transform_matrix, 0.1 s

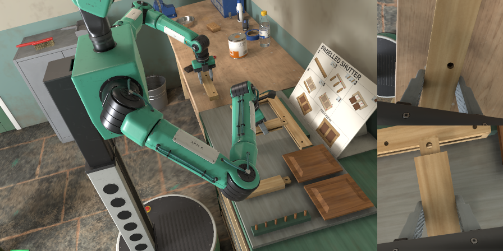R 554 -107 976, 34 0 -94, 1 -100 0, 44. L 431 381 952, 0 0 -100, 100 0 0, 45. Base. Camera 216 -1058 1870, 4 77 -64, 96 -19 -18
right matrix: 0.941 0.006 0.338 0.554 0.007 -1.000 0.000 -0.107 0.338 0.002 -0.941 0.976; gripper: 0.044
left matrix: 0.004 1.000 -0.001 0.431 1.000 -0.004 0.004 0.381 0.004 -0.001 -1.000 0.952; gripper: 0.045
base: 0.000 0.000 0.000

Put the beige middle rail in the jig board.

right matrix: 0.941 0.008 0.338 0.554 0.008 -1.000 0.000 -0.099 0.338 0.003 -0.941 0.976; gripper: 0.034
left matrix: 0.004 1.000 -0.001 0.431 1.000 -0.004 0.006 0.381 0.006 -0.001 -1.000 0.953; gripper: 0.035
